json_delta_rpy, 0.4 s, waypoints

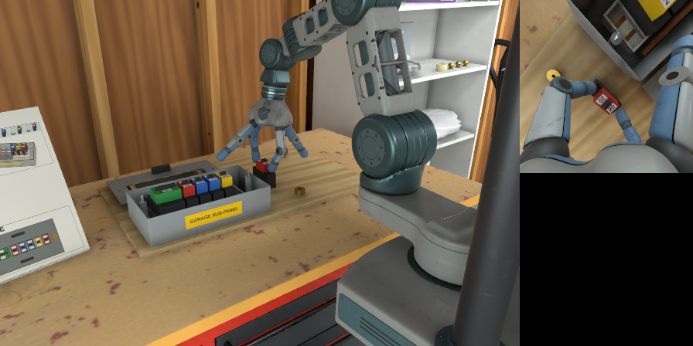R 583 8 74, 1 17 -99, 100 -8 0, 54, tips 0 -37 157, 124 0 138, 0 36 157, -124 0 138. Base. Camera -246 622 476, 75 -54 -39, -59 -81 -1

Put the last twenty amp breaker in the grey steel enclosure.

{"arm": {"position": {"x": -0.1, "y": 0.3, "z": -2.5}, "rotation": {"roll": 0.0, "pitch": -0.5, "yaw": -0.4}, "grip": 0.32, "thumb": {"thumb_x": 0.0, "thumb_y": 2.6, "thumb_z": 0.0}, "index": {"index_x": 0.5, "index_y": 0.0, "index_z": -0.6}, "middle": {"middle_x": 0.0, "middle_y": -2.6, "middle_z": 0.0}, "ring": {"ring_x": -0.2, "ring_y": 0.0, "ring_z": 0.6}}}
